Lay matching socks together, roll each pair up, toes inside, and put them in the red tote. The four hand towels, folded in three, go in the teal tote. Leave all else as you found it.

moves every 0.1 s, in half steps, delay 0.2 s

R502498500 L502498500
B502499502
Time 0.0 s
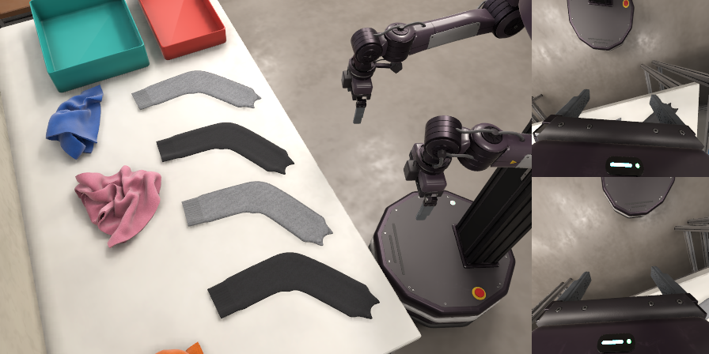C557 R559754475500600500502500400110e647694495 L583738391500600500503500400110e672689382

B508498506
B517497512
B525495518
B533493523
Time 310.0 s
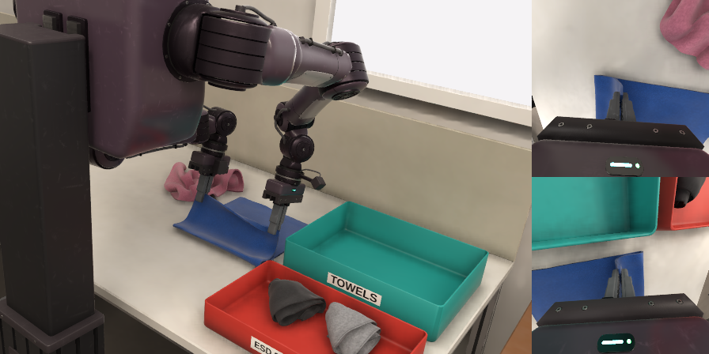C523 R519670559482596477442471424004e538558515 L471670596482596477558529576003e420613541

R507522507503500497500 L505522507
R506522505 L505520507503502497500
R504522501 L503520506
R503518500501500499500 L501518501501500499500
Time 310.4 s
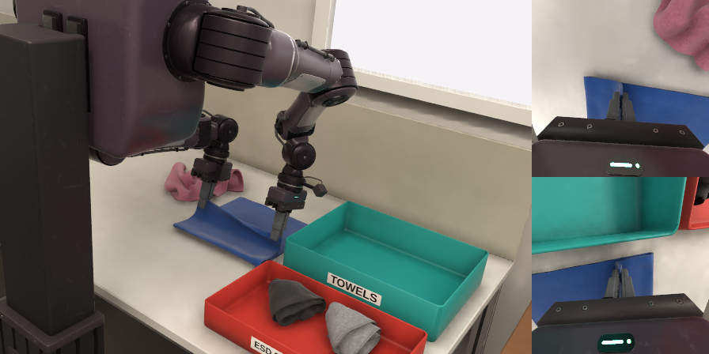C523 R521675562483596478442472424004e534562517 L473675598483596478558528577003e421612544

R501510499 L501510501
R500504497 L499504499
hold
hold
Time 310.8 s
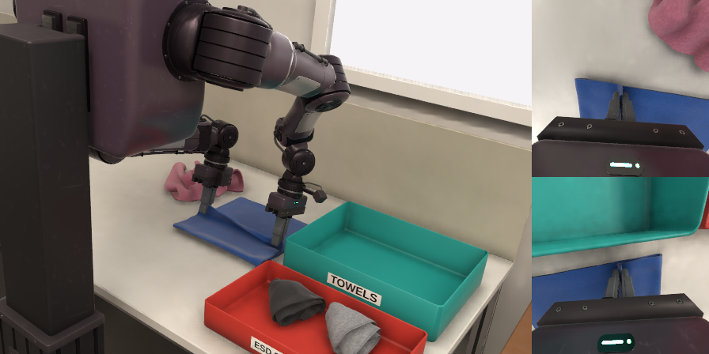C523 R522679563484596479442474423004e531565518 L474679600484596479559526577003e421612546

R498502493
L500498497
hold
R498498496500500500526 L499498499501500499527
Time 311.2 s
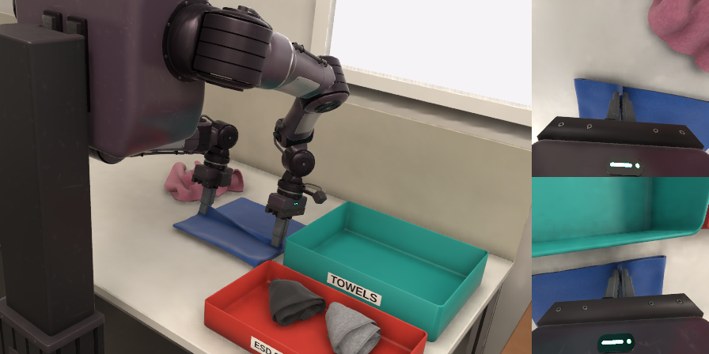C523 R522680563484596479442474423004e531565518 L473679600484596479559526577003e421612546

L499498499
hold
hold
hold
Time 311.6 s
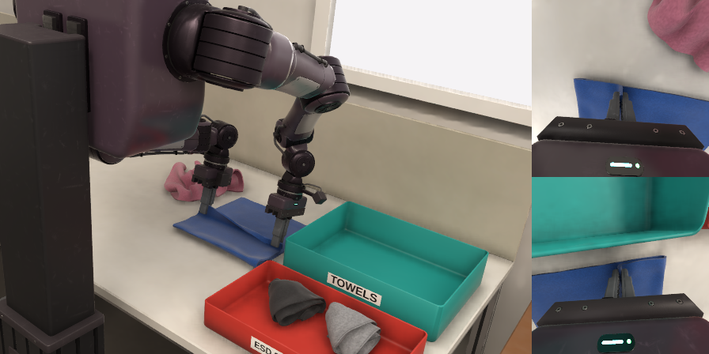C523 R522680563484596479442474423004e531565518 L474679600485597480559525577008e421612545

hold
hold
hold
hold
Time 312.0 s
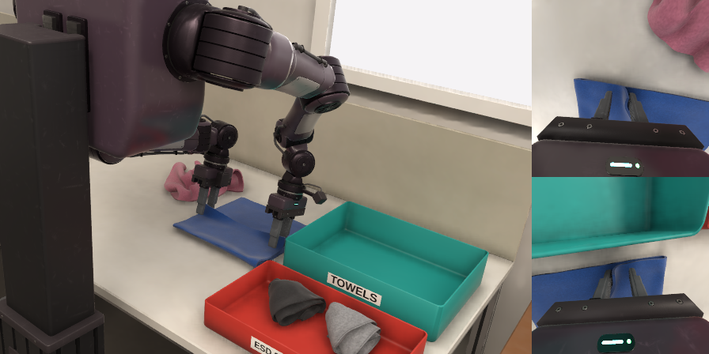C523 R522680563484596479441474423030e531565518 L474679600485597479559526577030e421612545

hold
hold
hold
R498496496
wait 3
R500490497503500497506 L500490500503500500506
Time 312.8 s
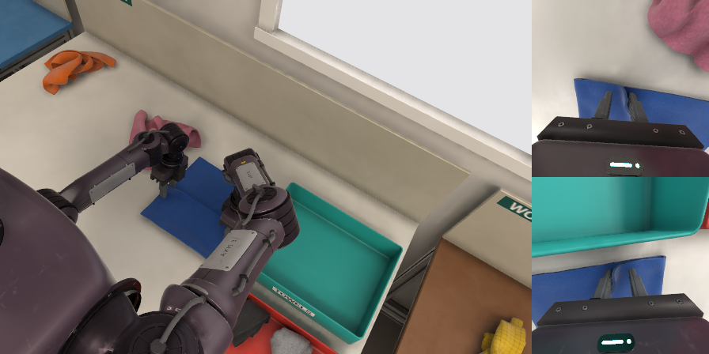C556 R506758368486596478448474419030e519643324 L455758401487597478552526581030e407690342

R503480500504500496500 L501480501504500499500
R507468507507500496500 L505470506506500497500
R511460514509500495500 L511462512509500495500
R515458519510500493500 L515458519510500493500
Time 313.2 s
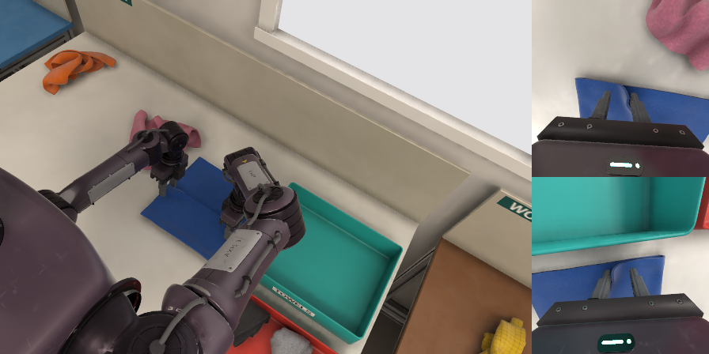C556 R507754369488597481448477418036e523640323 L456754402487597481552523582036e407690341

R518460525510502493500 L518460525509500495500
R522462532510502493500 L523462536509502495500
R527462540510502493500 L528462545510502493500
R534462551509502495500e481478518 L535464555510502493500
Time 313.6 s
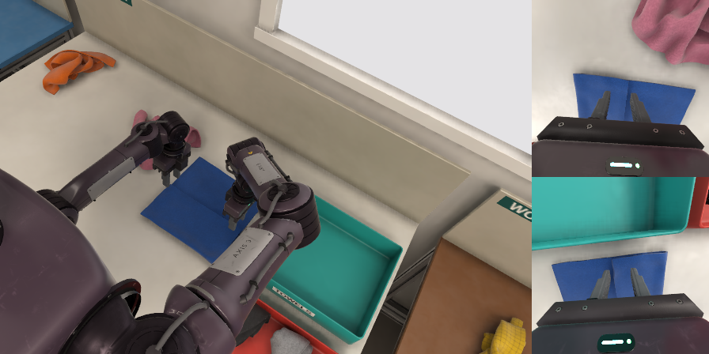C556 R510746374492599488446485417036e527635322 L459746406491599487553516583036e407690342

R538464558509502495500 L542464565510502493500
R545464568510502493500 L549464575510504493500
R549466569510502493500 L551466578510504493500
R542472559507502493500 L545472568507502493500
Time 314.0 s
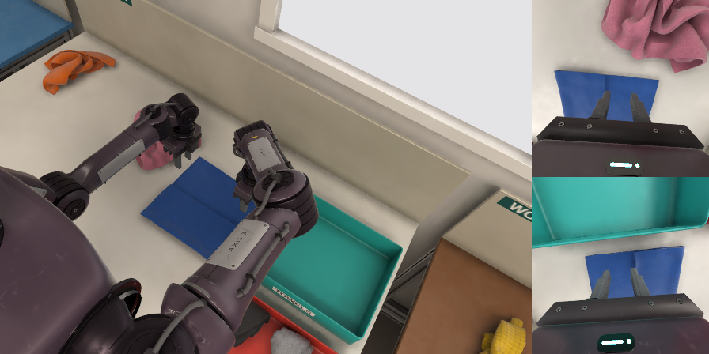C556 R518739386496600495444494417036e525631324 L467739420496600495555507583036e412686350

R528480542506502495500 L531478550506500495500
R514486520 L515486525
hold
hold
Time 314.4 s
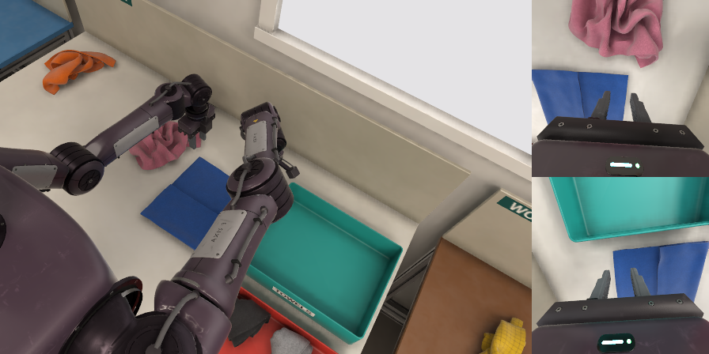C556 R526734399500600500443500418036e514632330 L476734434500600499557501582036e419676363

L499498496
hold
hold
R497500491
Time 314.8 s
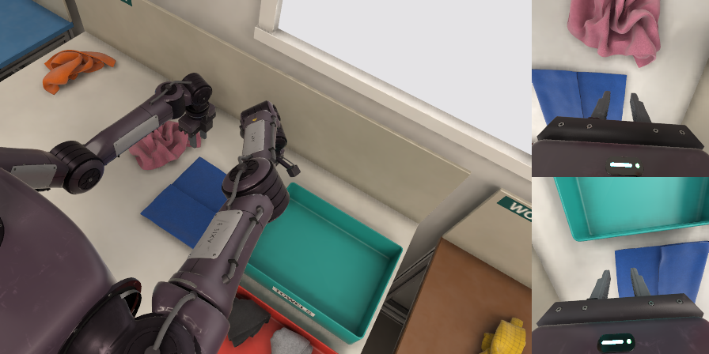C556 R526733399501600500443500418036e513633330 L476734434500600500557500582036e419675364

R498498489
hold
hold
hold
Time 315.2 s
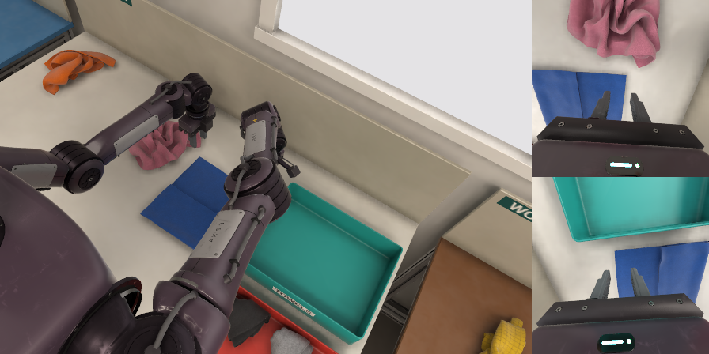C556 R526734399501600500443500418036e513633330 L476734434500600500557500582036e419675364

R499500493
R499508493e494514503 L500506497e505502506
R496520493e496526501 L500520497e505516506
R499534493e491544503 L499536496e504528507
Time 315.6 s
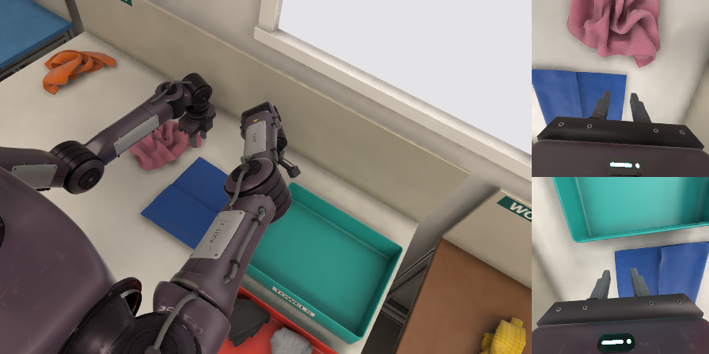C556 R526734399501600500443500418036e514633330 L476734434500600500557500582036e419675364

R499546493e484556504 L499548499e503534509
R499552493e484562504 L499552499e503536509
R497546494e489556502 L497546497e504536507
R500542494e489552502 L499542496e504536507
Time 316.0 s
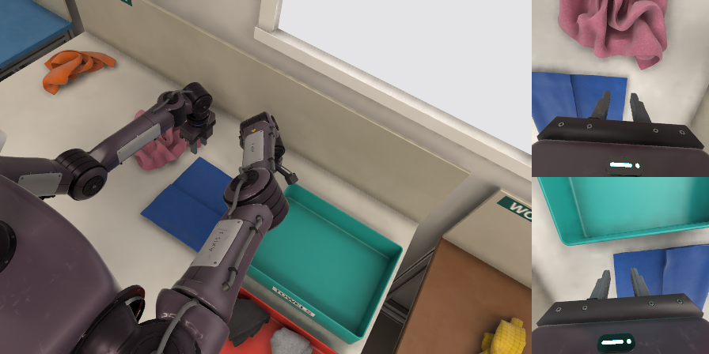C556 R526743399500600500443500418036e513640330 L476743434500600500557500582036e419682364

R499540493e491552503 L499540496e504536507
R499540493e491552503 L500540497e504536507
R499534493e496544501 L499534499e505536506
R500520494e500530500 L500520497e504528504
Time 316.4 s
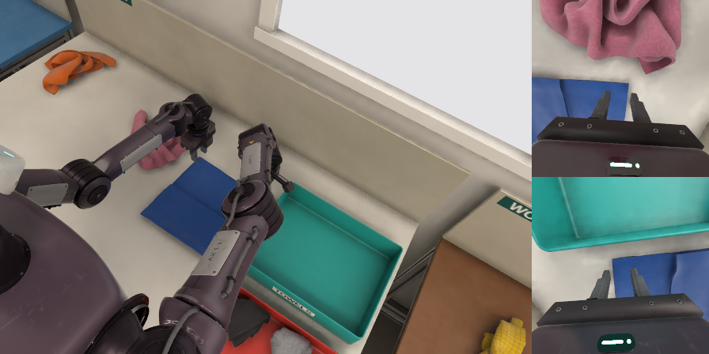C556 R526753399501600500443500418036e513650330 L476754434500600500557500582036e419692364

R500504494e496516501 Le504508504
Re489510502
hold
hold
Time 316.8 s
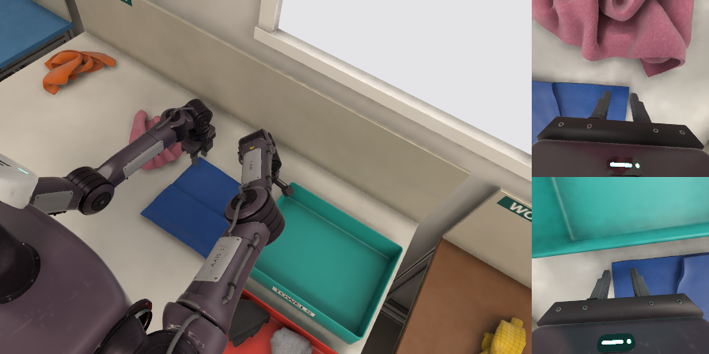C556 R526757399501600500443500418036e514655330 L476757434500600500557500582036e419699364

hold
R500506494 L499506499
R500514494 L499512499
R499516496501500501500 L499514499
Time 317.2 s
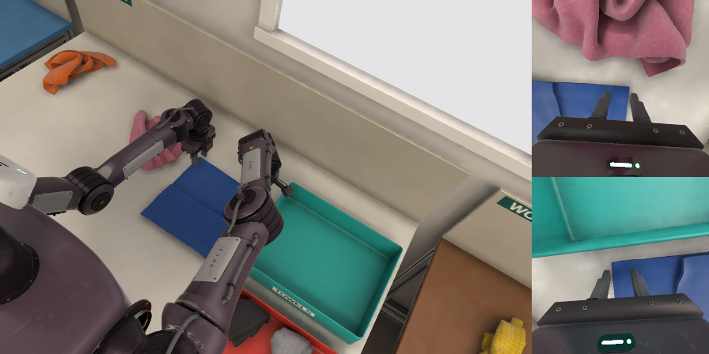C556 R526757399501600500443500418036e514656330 L476758434500600500557500582036e419699364

R500514497 L499512499
R500508494 L499508499503500500500
hold
L499498496
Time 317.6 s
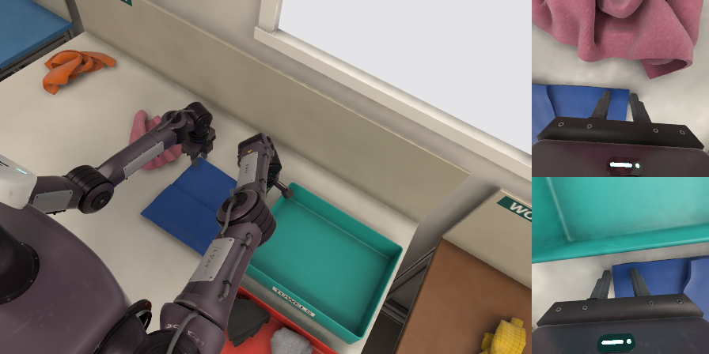C556 R527761399500600500443500418036e511660331 L476761435500600500557500582036e419699364

R500498492500500500500
hold
hold
hold
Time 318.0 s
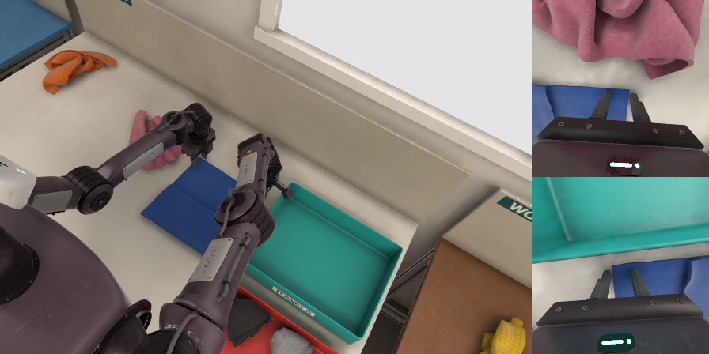C556 R527761399500600500443500418036e510660331 L476761434500600501557500582036e419699364

R497502491 L500500497
R499504493 L500502497
R499506493 L500502497
hold
L499502499
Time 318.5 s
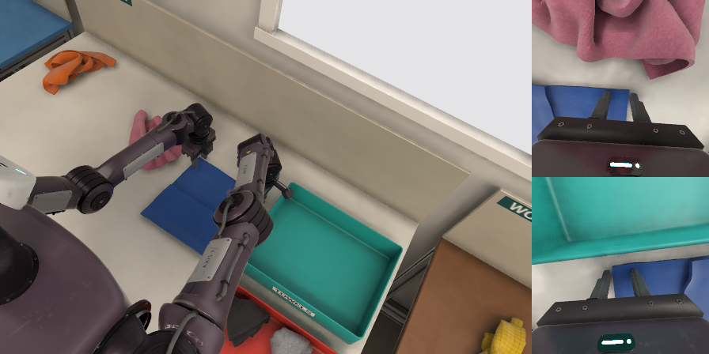C556 R527761399500600500443500418036e509661331 L476761434500600501557500582036e419699364

L500504497
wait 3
R497506491500500500497 L500502497500500500497
L499504496500500500508
hold
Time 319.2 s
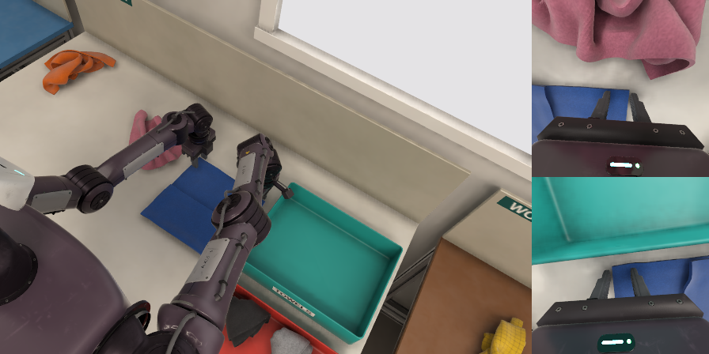C556 R527761399500600500443500418036e509661331 L476762434500600500557500582036e419698364

L499502499500500500497
R499504493
R497504494501498499497
L499502496501500499508
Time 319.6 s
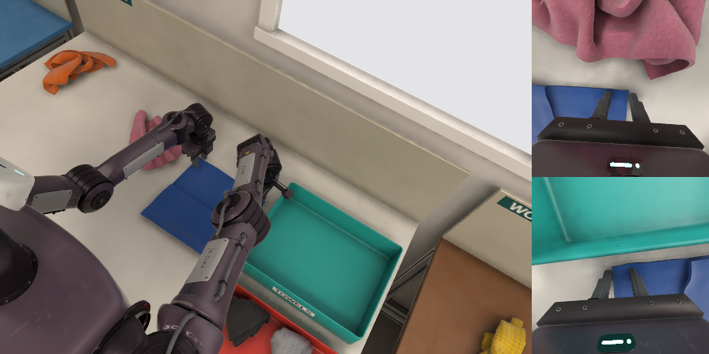C556 R527761399499600500443499418033e509661331 L476762435499600500557500582034e419698365

R500504494501500499497 L499504496501500499497
hold
R499504496500500500497 L499502499
hold
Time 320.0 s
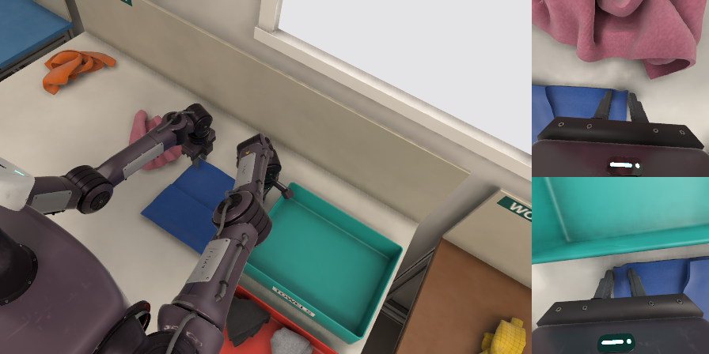C556 R527761399500600500443500418028e509661331 L476762434500600500557500582031e419699364

R497504494503500500497 L499504499500500500497
hold
R499504496500500500497 L500502497500500500497
R499504496
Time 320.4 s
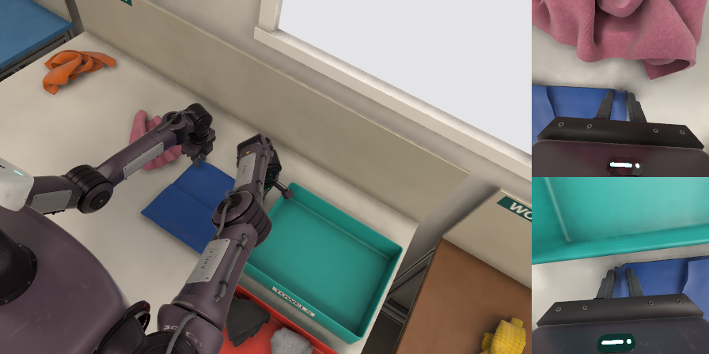C556 R527761399500600500443500418022e509661331 L476762434500600500557500582026e419698364

R497504494501500499497 L499502499500500500497
hold
R499504493500500500497 L500504497501500499497
hold
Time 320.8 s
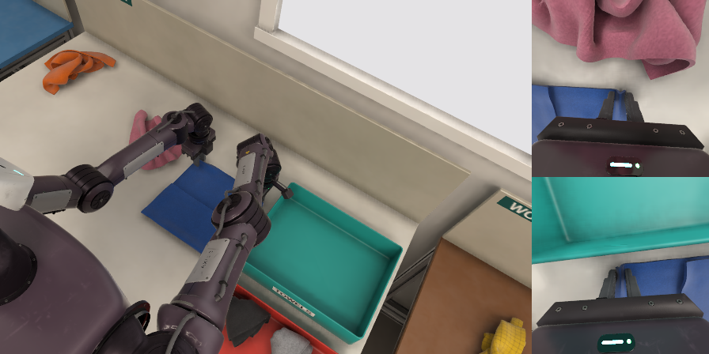C556 R527761399500600500443500418017e509661331 L476762434499600500557501582021e420698365

R497502494500500500497 L497502497500500500497
hold
R499504496501500499497 L499504499500500500497
hold
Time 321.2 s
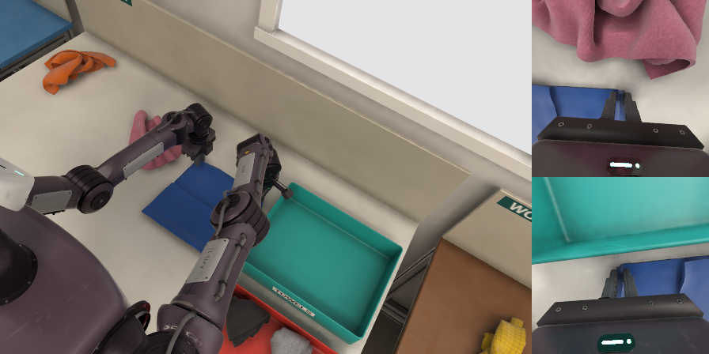C556 R527761399500600499443499418011e508662331 L476762434500600500557500582015e419698364

R500504494501500501497 L499504499500500500497
R500502494
L499504499501500501497
hold
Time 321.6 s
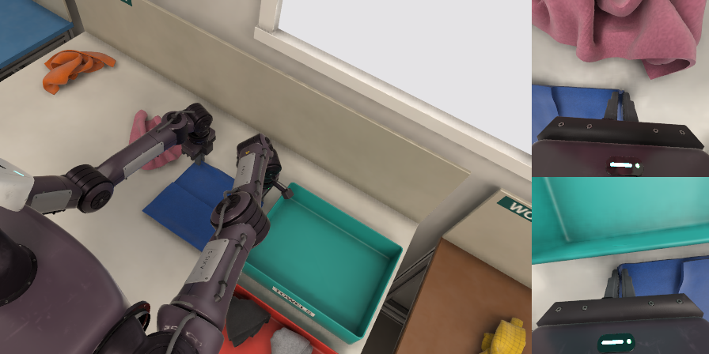C556 R527761399499600500443499418005e508662331 L476762434500600500557500582008e419698365

hold
R499504493501500499508
hold
L497504497500500500508
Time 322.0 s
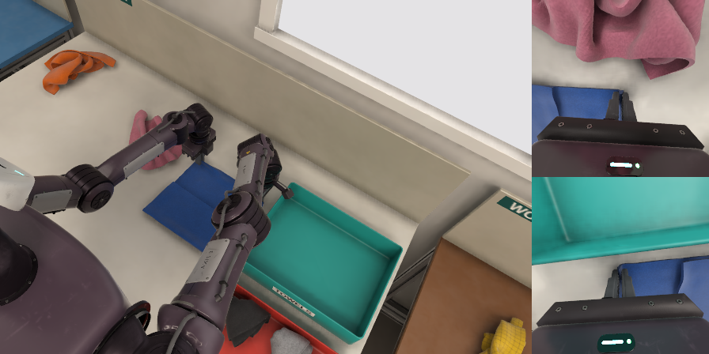C556 R527761399499600500443500418005e509661331 L476762434499600500557500582005e419698365

hold
hold
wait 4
R499496493501500499492 L497496497501500499492
R497488491 L497486494503498497500
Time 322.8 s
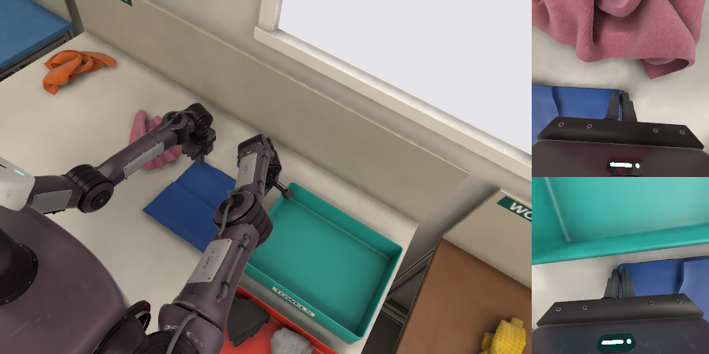C556 R527761399500600500443500418005e510661331 L477762435499600500557500582006e419698365

R498478489503498497500 L495474491504498496500
R493466487504498496500 L492462488504500496500
R491462484504500496497 L492460486506500497500
R489464483504500496500 L491462484506500497497
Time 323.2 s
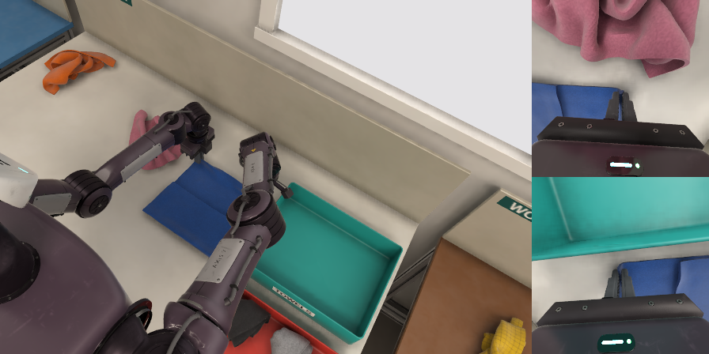C556 R527758399501600502444503417004e515657329 L476758434502600502556497583004e418701362

R489468483504500496500 L489466483504500496500
R489468483507500496500 L489466483504498496500
R489468480509498495500 L486466480507498496500
R487468477509498495500 L485464475509500495500
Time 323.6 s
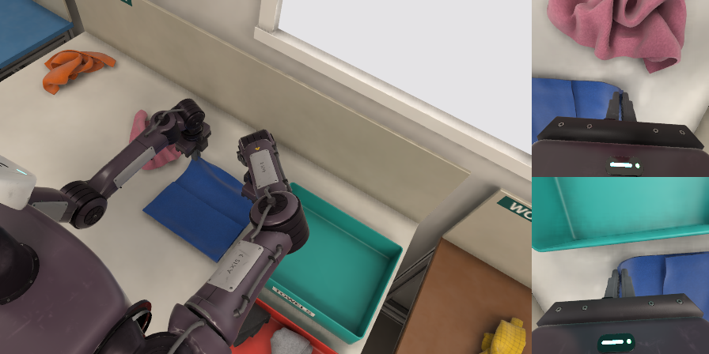C556 R524751396505600506444507417004e525649325 L474750431505600506556492582004e415705357

R484468474509500495500 L483464470510500493500
R481468471510500493500 L480466467510500493500
R480474470510500493500 L480474467510500493500
R480480470510500493500 L480480467510500493500
